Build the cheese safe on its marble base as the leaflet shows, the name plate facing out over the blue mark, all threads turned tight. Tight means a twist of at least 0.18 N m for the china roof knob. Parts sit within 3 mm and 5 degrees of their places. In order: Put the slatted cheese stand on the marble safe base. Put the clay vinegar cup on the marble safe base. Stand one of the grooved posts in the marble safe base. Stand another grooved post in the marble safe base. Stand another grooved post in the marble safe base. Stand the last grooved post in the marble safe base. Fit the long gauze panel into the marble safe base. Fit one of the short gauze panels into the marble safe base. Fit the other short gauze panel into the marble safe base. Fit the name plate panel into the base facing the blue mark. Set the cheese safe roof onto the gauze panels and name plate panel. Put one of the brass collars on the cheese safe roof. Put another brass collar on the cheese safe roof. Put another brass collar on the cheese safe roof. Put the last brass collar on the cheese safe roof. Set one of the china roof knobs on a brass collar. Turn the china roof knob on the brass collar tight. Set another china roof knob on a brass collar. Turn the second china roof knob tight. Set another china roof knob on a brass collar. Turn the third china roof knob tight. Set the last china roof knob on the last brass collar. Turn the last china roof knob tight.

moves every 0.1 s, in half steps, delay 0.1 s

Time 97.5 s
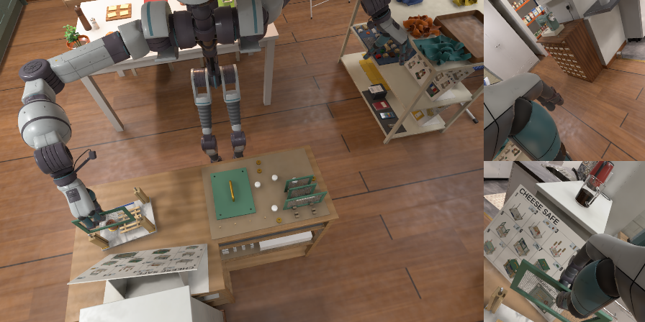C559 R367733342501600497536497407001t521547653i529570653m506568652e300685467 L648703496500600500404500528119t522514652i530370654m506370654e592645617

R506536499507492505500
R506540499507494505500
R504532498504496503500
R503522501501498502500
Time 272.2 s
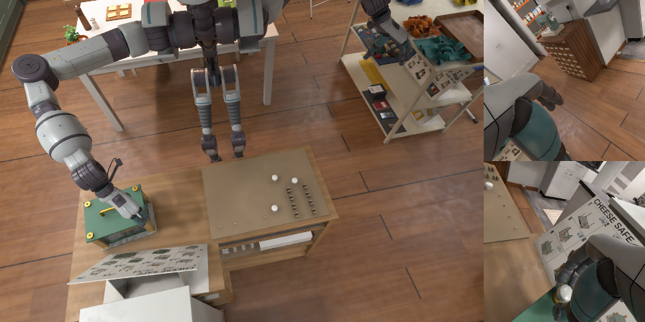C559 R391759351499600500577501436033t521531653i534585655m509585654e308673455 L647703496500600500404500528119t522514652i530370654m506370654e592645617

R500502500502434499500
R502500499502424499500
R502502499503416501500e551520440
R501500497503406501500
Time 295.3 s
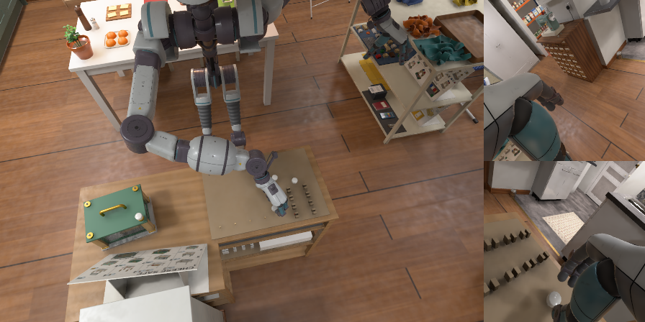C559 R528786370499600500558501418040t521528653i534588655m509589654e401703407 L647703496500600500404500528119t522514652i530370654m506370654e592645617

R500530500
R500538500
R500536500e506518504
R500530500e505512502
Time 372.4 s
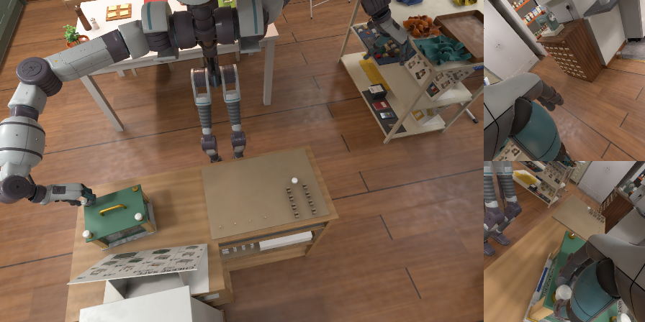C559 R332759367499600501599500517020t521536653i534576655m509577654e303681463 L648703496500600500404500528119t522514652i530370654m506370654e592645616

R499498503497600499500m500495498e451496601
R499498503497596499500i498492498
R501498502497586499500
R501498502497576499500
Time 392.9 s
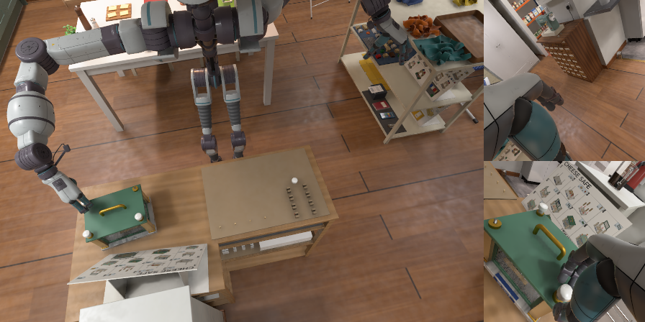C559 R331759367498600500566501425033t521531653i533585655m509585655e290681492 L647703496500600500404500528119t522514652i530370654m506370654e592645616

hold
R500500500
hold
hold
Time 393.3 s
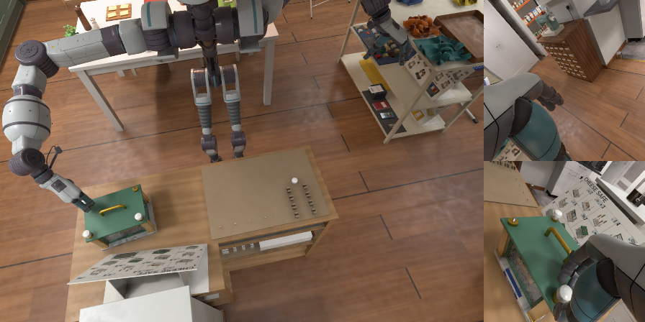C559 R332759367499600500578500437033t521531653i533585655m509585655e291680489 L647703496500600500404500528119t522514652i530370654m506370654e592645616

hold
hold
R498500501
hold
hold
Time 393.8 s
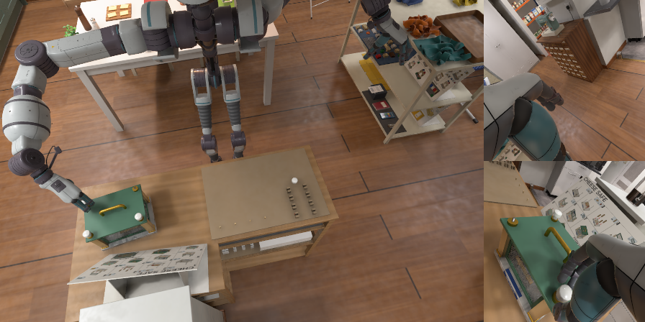C559 R332759367500600500577500437033t521531653i533585655m509585655e291680489 L648703496500600500404500528119t522514652i530370654m506370654e592645616

hold
Rm500499500
Rt501503501i500496500m500495500
R499500498501502502500t501504501i500495500m500494500
Rt501504500i500495500m500494499
R502500499500502500500t500505500i500495500m500494500
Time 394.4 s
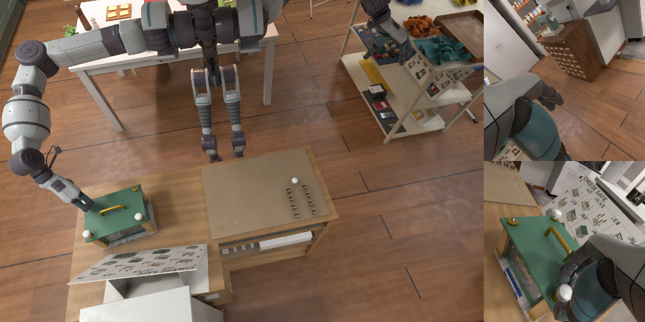C559 R331759367499600500577501436027t521533653i533582655m509581655e291680489 L648703496500600500404500528119t522514652i530370654m506370654e592645616

R503500501500506500500t500505500i500495500m500495500
R500500500500512500500i500495500m501500500
R498500501500524500500t500501500i500499500m500498499
R499500503500540500500t501511497i499496498m500493497
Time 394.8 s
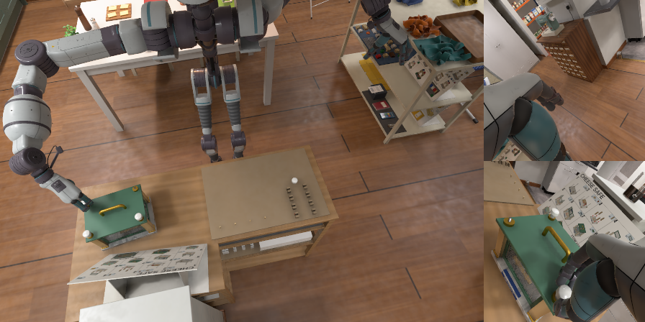C559 R332759367499600500574501433020t521536654i534577655m509577655e291680490 L648703496500600500404500528119t522514652i530370654m506370654e592645617

R499502503500552500500t503520494i499492497m499488496
R499502503498558501500t505528490i498487495m499484493
R501500502498560501500t506526491i498488496
R500500500498562501500t507523493i498490497m499485494
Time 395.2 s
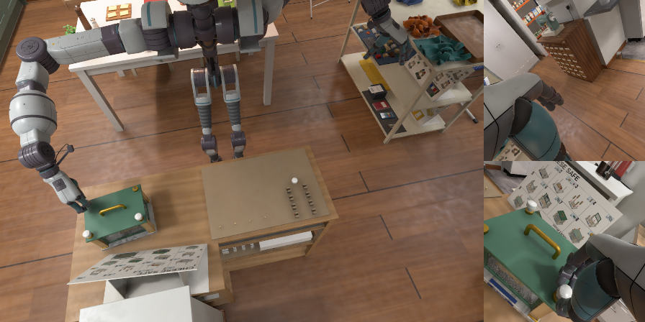C559 R332759367499600501546502411017t518539653i534576654m509578655e289681496 L648703496500600500404500528119t522514652i530370654m506370654e592645617

R500500500500562500500t508525491i498489496m499484493
R500500500500562500500
R498500501499566503500
R498498501499570503500t510525492i497490497e503494479
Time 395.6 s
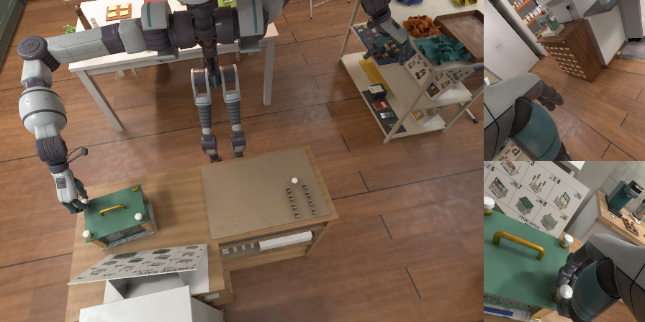C559 R332759367500600501504501400016t517539653i534575654m509578655e289682498 L648703496500600500404500528119t522514652i530370654m506370654e592645617

R498498501499552503500
R498498501501524502500t512525492m498483493
hold
Rt514526491
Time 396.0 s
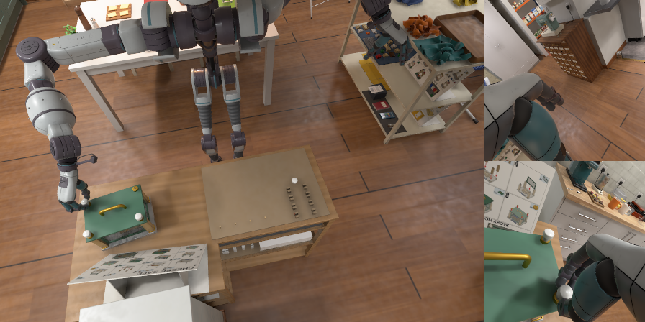C559 R332759367500600501470500405016t516539652i534574654m509578655e289681494 L648703495500600500404500528119t522514652i530370654m506370654e592645616

hold
R496498502500528500500
R498498501500564500500
R498498501501574502500t515525491i497489496e517484443
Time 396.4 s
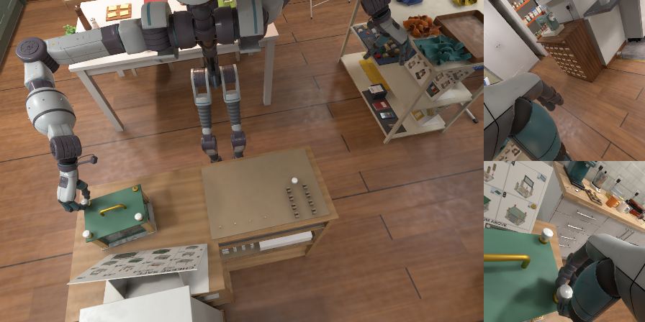C559 R332759367500600500463500407016t516540652i534575654m508578655e290681493 L648703496500600500404500528119t522514652i530370654m506370654e592645617

R498498501501546502500
hold
R497498504503504501500
R497498504t517526491
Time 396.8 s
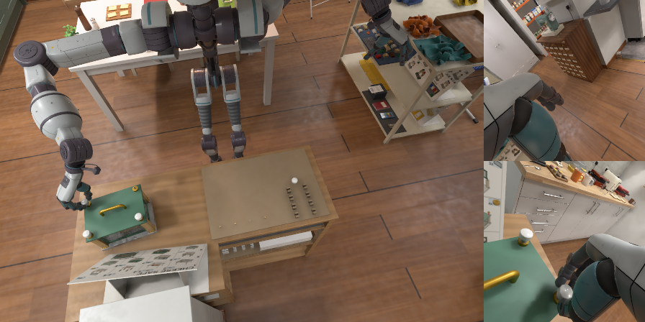C559 R332759367500600500435500424015t516540652i534574654m508577655e292679486 L648704495500600500404500528119t522514652i530370654m506370654e592645616

hold
R499498503503520501500
R499498503502560499500t518526491m499483492
R498498501500578500500
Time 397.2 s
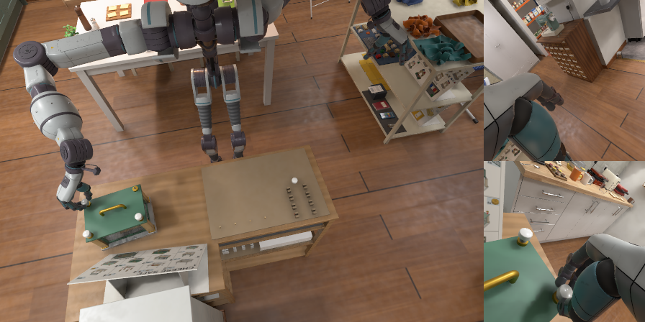C559 R332759367500600501432501427015t516540652i534574654m508577655e293679484 L648703496500600500404500528119t522514652i530370654m506370654e592645616

R498498501501552502500
R499498503
Rt517526491
hold
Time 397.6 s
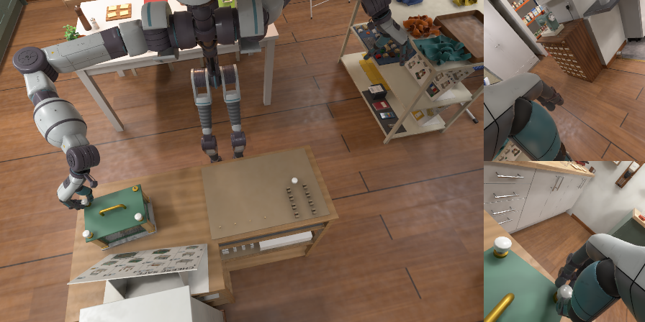C559 R332759367500600500411500455015t518539653i534573654m507577655e296678475 L648704495500600500404500528119t522514652i530370654m506370654e592645616

Rt510516496i498494498m500490496
R497500504t501503500i500499500m500498500
Rt499500500i500501500m500501500
Rt499500500
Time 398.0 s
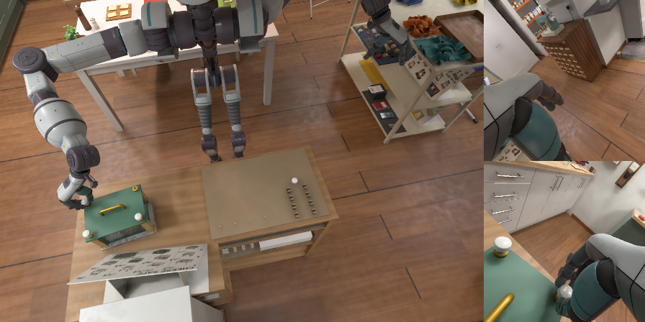C559 R332759367500600501411500455017t519539653i535574654m507578655e296678475 L648703495500600500404500528119t522514652i530370654m506370654e592645617

R499492503t500500499i499501499m500501499
R500468500502500499500t499500499e499486503
R512446501502496499500t500497499i500503499m500504500e498480505
R538432504500492500500t501493500i500508500m500507500
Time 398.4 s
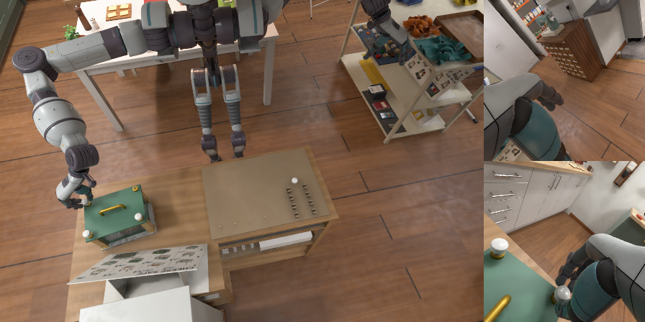C559 R332756367500600501410501456021t518537653i534577654m507579655e296677475 L647703495500600500404500528119t522514652i530370654m506370654e592645616

R567444510500488500500t502491501i500511501m501509500
R599472512502482499500m501506500
R620500518502478499500t502497501m501503500e519488462
R628512520502476499500t501499500e527486451
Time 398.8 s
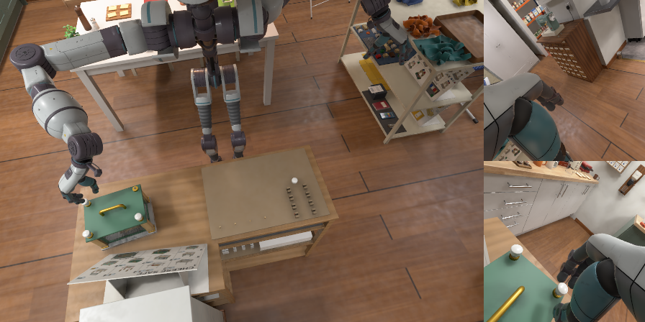C559 R345745369500600501414501448038t520529653i534587654m508588655e297674473 L648703496500600500404500528119t522514652i530370654m506370654e592645616

R626510521500476500500m501500500e532488447
R626512521500478500500e533494444
R626514521502478499500e537496440
R626518521501478497500e545494436
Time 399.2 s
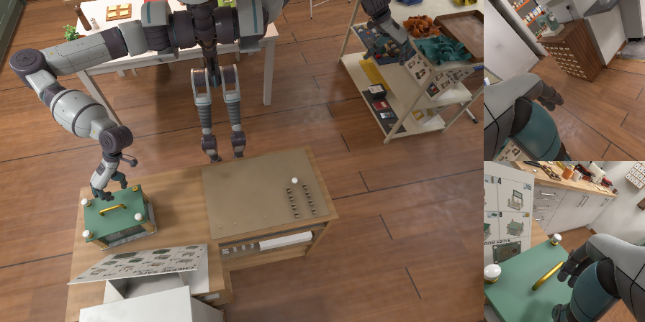C559 R372748373499600501424500435039t521528653i534587654m509588655e304672462 L647703496500600500404500528119t522514652i530370654m506370654e592645616

R626524521501478497500e553496430
R625526520502478499500e555500429
R623526520502478499500e563504427
R623522520499478498500e568500429
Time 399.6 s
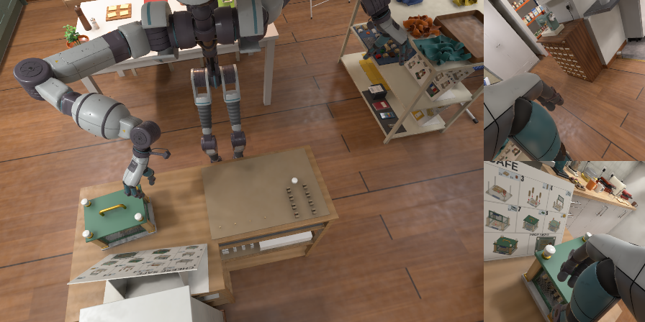C559 R399753378499600502436501423039t521528653i534587654m509588655e315671447 L647704496500600500404500528119t522514652i530370654m506370654e592645616

R625530524499478498500e574506429
R623526520499478498500e578508431
R623526520502478499500e583512433
R623528520502478499500e591516436
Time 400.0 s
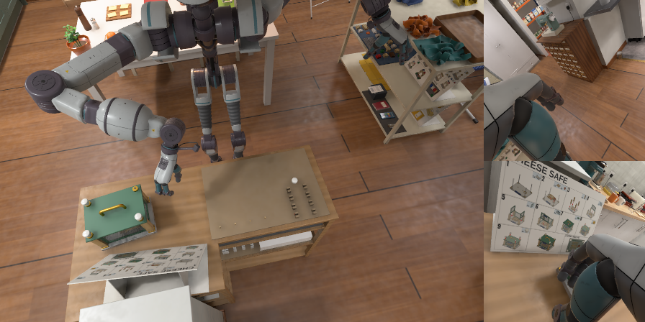C559 R425758382500600501449500414039t521528653i534587654m509588655e331672431 L648703496500600500404500528119t522514652i530370654m506370654e592645616

R625526520499478498500e596514440
R624528522499478498500e596516445
R622528523500478500500e600520449
R623526520500478500500e598520455
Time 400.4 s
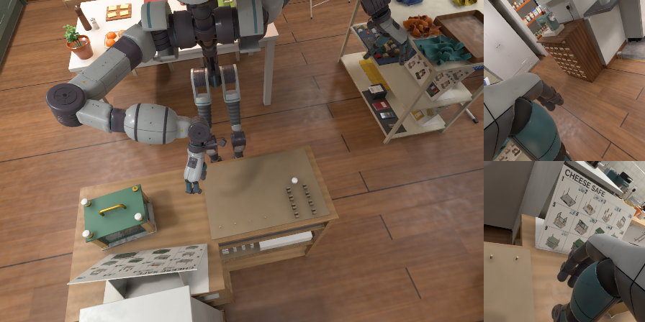C559 R452764387499600501464501407039t521528653i534587654m509588655e351675418 L648703496500600500404500528119t522514652i530370654m506370654e592645616

R623526520501478497500e602520462
R624528522501478497500e604522467
R624526522499478498500e607522473
R624526522499478498500e605522478
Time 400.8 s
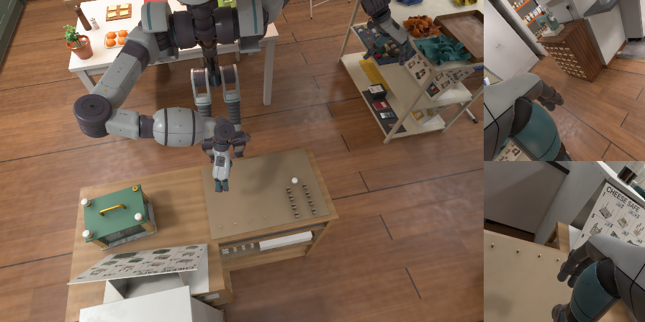C559 R478770392499600502479502402039t521528653i534587654m509588655e374680409 L647703496500600500404500528119t522514652i530370654m506370654e592645616

R623528520499476498500e603524483
R623526520499476498500e604524490
R621526521499478498500e602524495
R623526520499478498500e600524500
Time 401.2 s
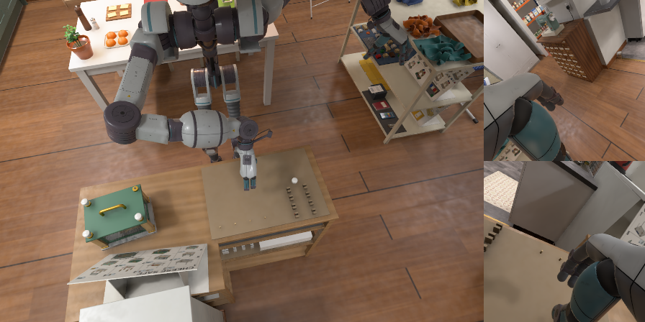C559 R505776396499600502496502400039t521528653i534587654m509588655e397684405 L648703496500600500404500528119t522514652i530370654m506370654e592645616

R623528520499478498500e600526505
R623526520498478496500e600524509
R621526519498478496500e594526515
R611524518499480498500e576556519
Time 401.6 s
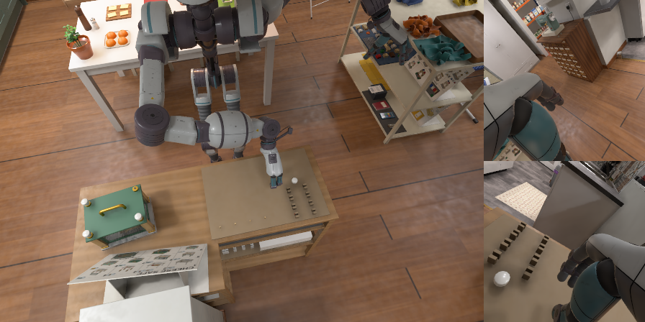C559 R531781401499600502512502401039t521528653i534587654m509588655e420689406 L648703496500600500404500528119t522514652i530370654m506370654e592645616

R595520516499484498500e553586523
R568518512499488498500e533588522
R544510503498492496500e517560516
R518506500e503530507
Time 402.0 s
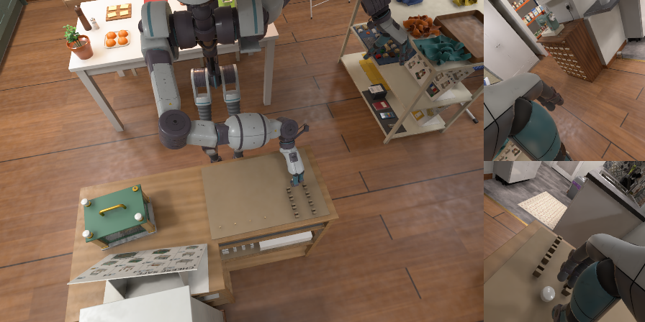C559 R552785405498600502525502403039t521528653i534587654m509588655e434703411 L648703496500600500404500528119t522514652i530370654m506370654e592645616

R502502499
hold
hold
R499516498e494530505
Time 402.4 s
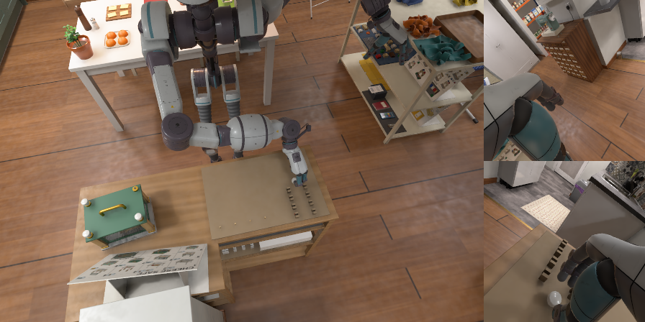C559 R554786405500600501526501403039t521528653i534587654m509588655e435707412 L647703496500600500404500528119t522514652i530370654m506370654e592645616

R498532496e488558512
R498540496e488572517
R498534496e490564520
R500532500e493554519
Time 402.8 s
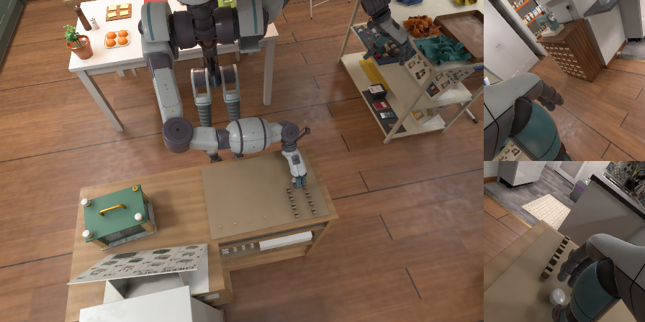C559 R554791404500600501526501403039t521528653i534587654m509588655e433717414 L648703496500600500404500528119t522514652i530370654m506370654e592645616

R501522502497498499500e495538513
R501514502e496524506
hold
hold
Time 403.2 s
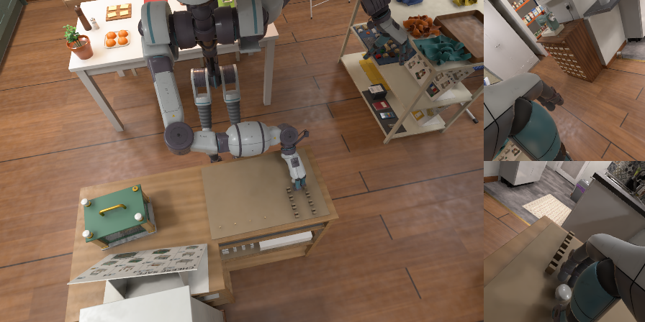C559 R554796404500600501527501404039t521528653i534587654m509588655e432725417 L648703496500600500404500528119t522514652i530370654m506370654e592645616

hold
Rt501504500i499497500m500496500
Rt501505500i499496500m500495500
Rt500505500i500496500m500494500
Rt500504500i500496500m500494500
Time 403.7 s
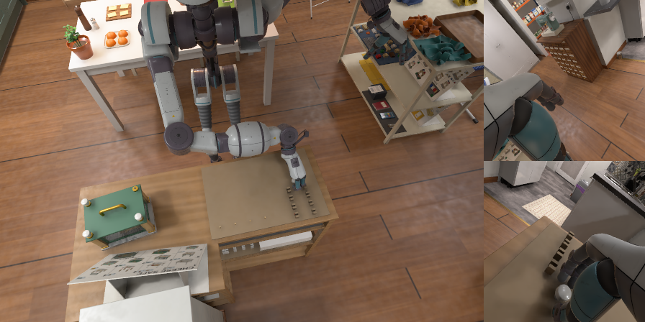C559 R554796404500600500527500404034t521531653i533585654m509585655e432725417 L648703496500600500404500528119t522514652i530370654m506370654e592645616

Rt500504500i500496500m500494500
Rt500504500i500496500m500494500
Rt500504500i500496500m500494500
Rt500499500i500496500m500494500
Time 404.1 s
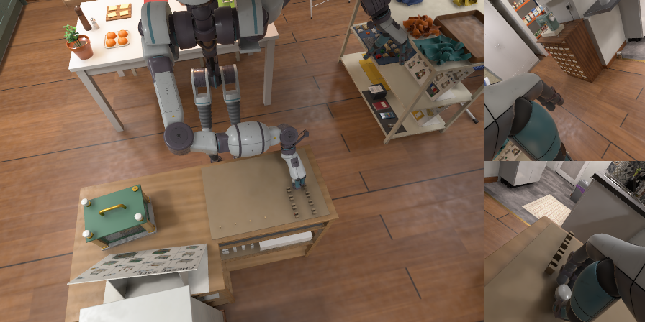C559 R554796404500600500527500404023t522535653i533580654m509578655e432725417 L648703496500600500404500528119t522514652i530370654m506370654e592645616

Rt500499500i500496500m500500499
Ri500495500
Ri500498500
Rt500507498m500495499
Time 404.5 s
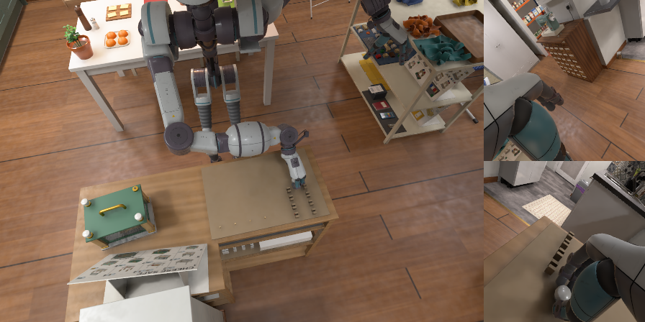C559 R554796404500600500527500404022t521534654i534576655m509576654e432725417 L648703496500600500404500528119t522514652i530370654m506370654e592645616

Rt501510498i499498499m499493499
Rt501508498m499495499
Rt501508498i499496498m500495498
Rt500509498m500495498
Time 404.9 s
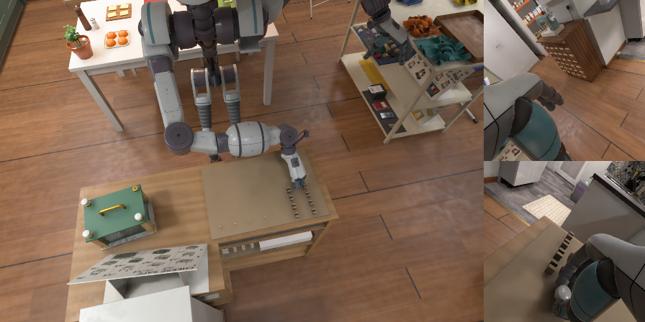C559 R554796404500600500527500404019t522536653i533576655m509574655e432725417 L648703496500600500404500528119t522514652i530370654m506370654e592645616

Rt500510498
Rt500511498
Ri500496499
R500486500i499495499m500494498e495510504
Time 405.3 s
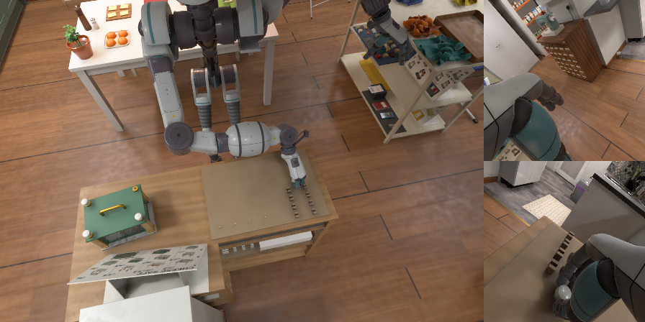C559 R554796404500600500527500404019t522536653i533576654m509574654e432725417 L648703496500600500404500528119t522514652i530370654m506370654e592645616

R497462499t501511497e492518506
R476448496500492500500e463502493
R438448492500480500500e419478475
R403454487500468500500t500513497i499494498m499493497e376464469
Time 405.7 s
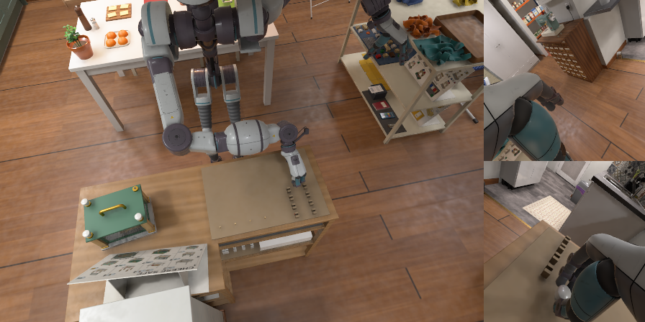C559 R553790404500600500529500404018t522536653i533576654m509574655e429727417 L648703496500600500404500528119t522514652i530370654m506370654e592645616

R379464485503462501500e350464475
R371470482503460501500t501514496m499492497e339460484
R370474485502458499500e335458495
R370472485502458499500e336452506
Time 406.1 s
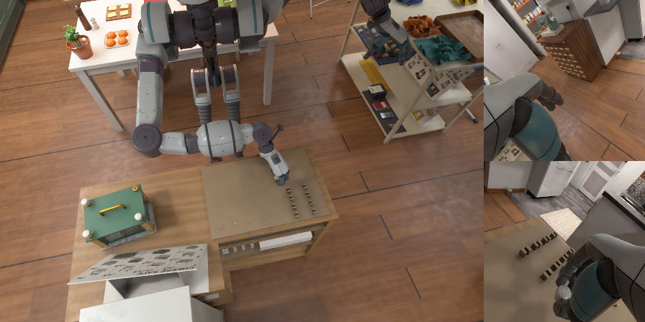C559 R529781401500600500552500415018t521536653i533576654m509574654e400719412 L647703496500600500404500528119t522514652i530370654m506370654e592645617

R370474485503458501500e342448519
R370472485503458501500e349442528
R370472485502458499500e355438539
R370474483502458499500e363436546
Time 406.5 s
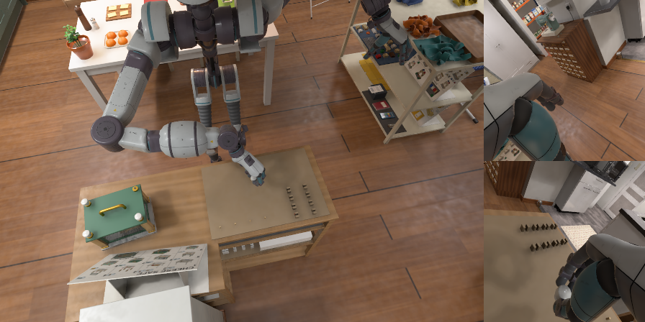C559 R502775398500600499576499435018t522536653i533576654m509574655e366709415 L648703496500600500404500528119t522514652i530370654m506370654e592645617

R370472483503458501500e374434552
R370474485504458500500e386438558
R371472482504458500500e396444561
R371472482503458501500e408458562
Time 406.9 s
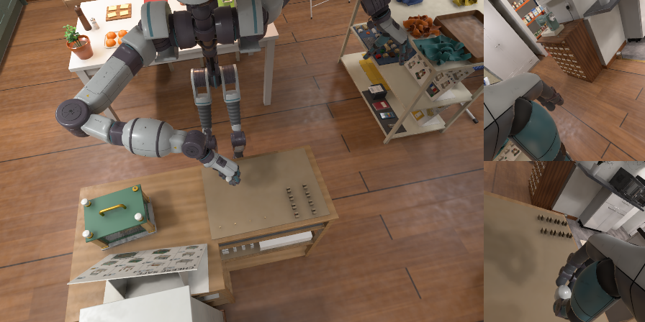C559 R475770395500600498592499461018t522536653i533576654m509574655e339696426 L647703496500600500404500528119t522514652i530370654m506370654e592645617

R371474482503458501500e418474564
R371474482503458501500e427486564
R371470482502458499500e438492561
R370474485503458501500t500513497e446498557
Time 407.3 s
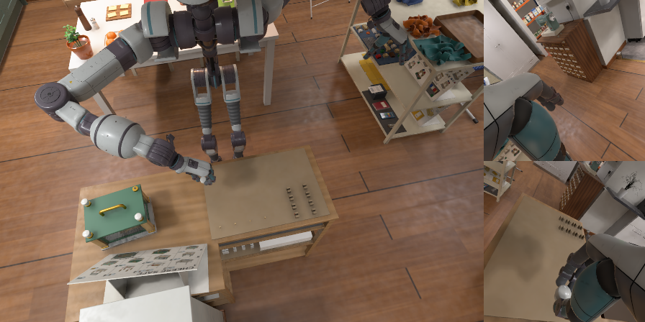C559 R448764391501600498600499491018t522536653i533576654m509574655e321690440 L648703496500600500404500528119t522514652i530370654m506370654e592645617

R371474482501458502500e458496547
R371474482501458502500e466492541
R372474484504458503500e474492533
R371472482504458503500e481492525
